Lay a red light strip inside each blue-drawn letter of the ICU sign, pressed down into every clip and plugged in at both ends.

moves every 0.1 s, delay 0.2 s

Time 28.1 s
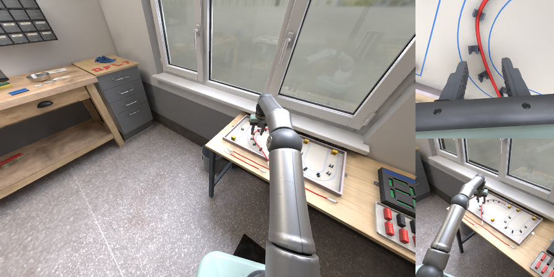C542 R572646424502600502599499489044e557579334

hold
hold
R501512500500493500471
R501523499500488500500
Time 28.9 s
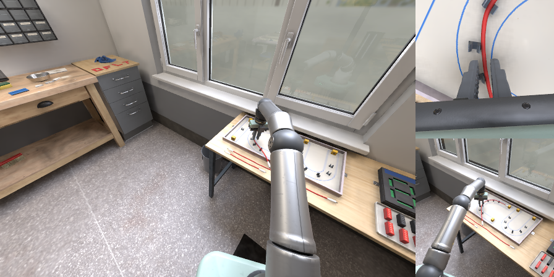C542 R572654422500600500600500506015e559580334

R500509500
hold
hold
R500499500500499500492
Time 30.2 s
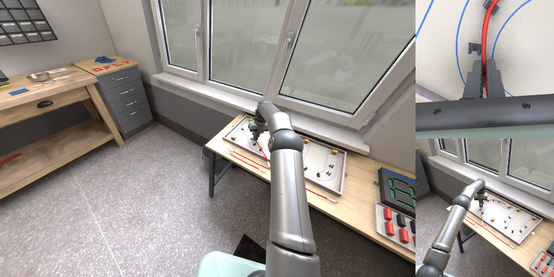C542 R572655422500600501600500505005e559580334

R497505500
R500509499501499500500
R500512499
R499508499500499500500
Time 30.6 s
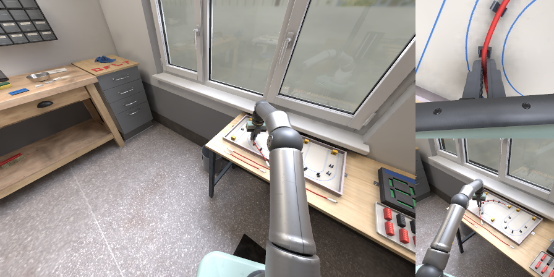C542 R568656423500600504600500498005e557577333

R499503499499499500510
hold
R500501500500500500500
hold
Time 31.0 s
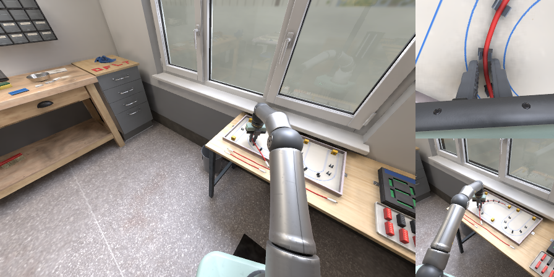C542 R568659423500600504600500500015e557578333

R500498500
R500489500
R500481500500500500513
R500479500
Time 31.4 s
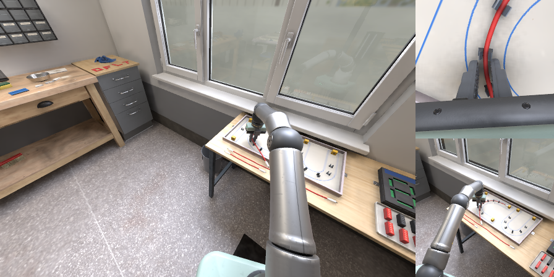C542 R568658423500600504600500499015e557578333

R500483501
R500491500
R500498500
hold
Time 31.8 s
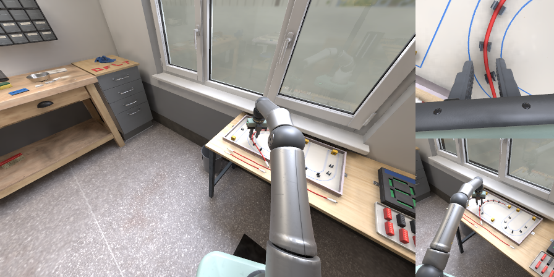C542 R568650423500600504600500499028e557575332

hold
R503492487500499500496
R507485472499498500500
R510486459499497500500
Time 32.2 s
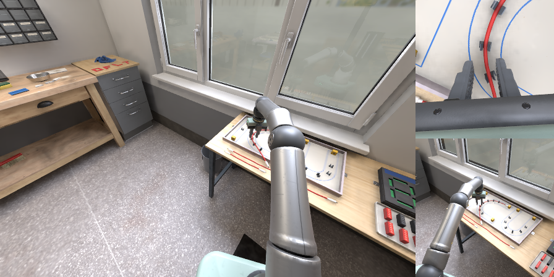C542 R568650422500600504600500500028e557575332

R511496453498497500500e510457468
R512499450498497500500e510462467
R512501450498496500500
R512503449498496500500
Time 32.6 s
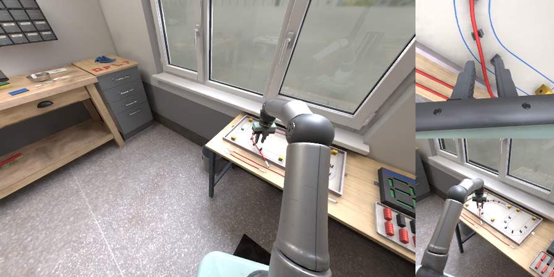C542 R573646404500600503600500504024e560557321

R511504452498497500500
R508508463
R505512477499499500500
R503509489
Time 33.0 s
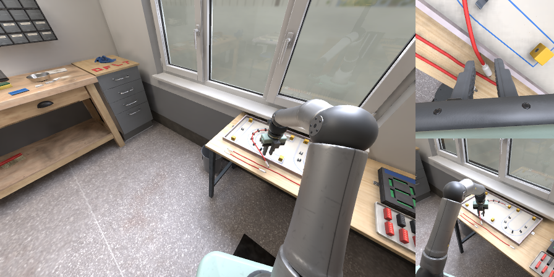C542 R578647383500600501600500509024e563543307

R501503496
hold
hold
R500505498511493504494
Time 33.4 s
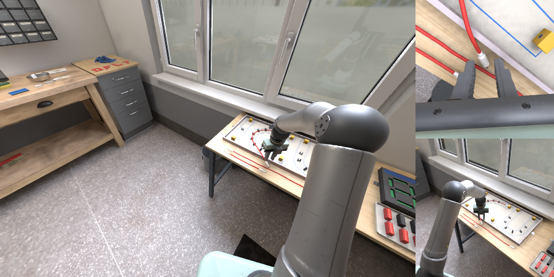C542 R579650378500600500600500510024e563541304

R500511495522485507500
R502511493526483506500
R500511495524485505500
R500509498515491503500
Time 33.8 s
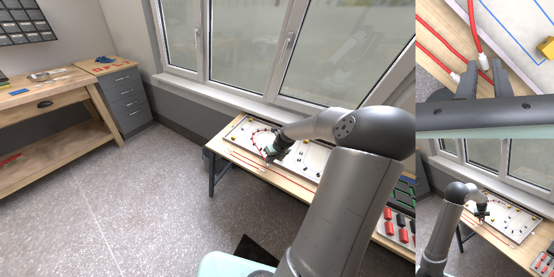C542 R579654377492598520597503524018e568539298

R499510502
R497511505501500500500
R499511504
R500506503
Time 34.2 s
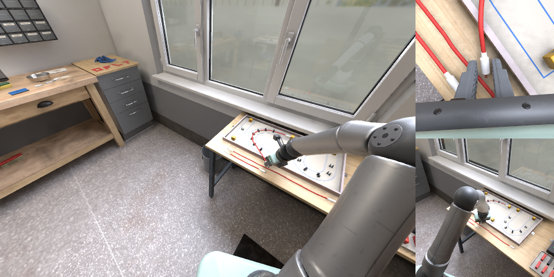C542 R578658376486592536594500535018e580539291

R500505502500500500481
hold
hold
hold
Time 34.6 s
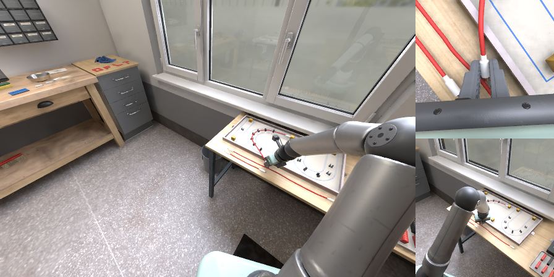C542 R578659377486592536594501535011e580540293

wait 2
R501502501500500500510
R501499500500500500508
R502489495
R504479492499501498505
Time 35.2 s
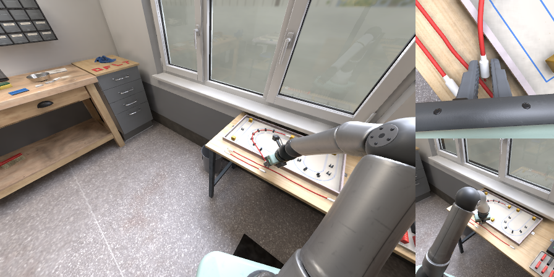C542 R578659377485592536594501535020e580541293

R502479496488500494500e475490503
R499483502476500491500
R499485504475500490500
R500488503480500492500
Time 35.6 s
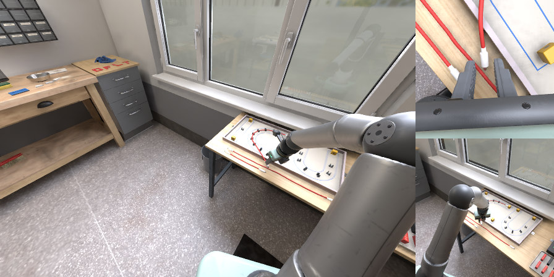C542 R579651375490597524594501535024e575537291

R500494501488500495500
hold
hold
hold
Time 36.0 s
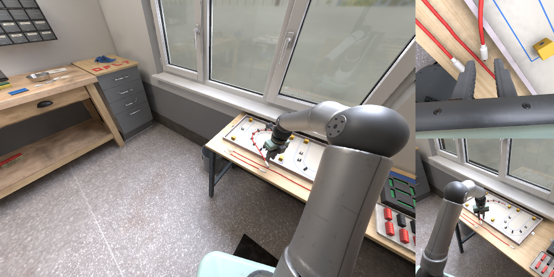C542 R579647376500600500594500535024e566540301

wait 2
R500508500511501504492
R499516499522501509500
R501517497525500510500
R500516499523500508500
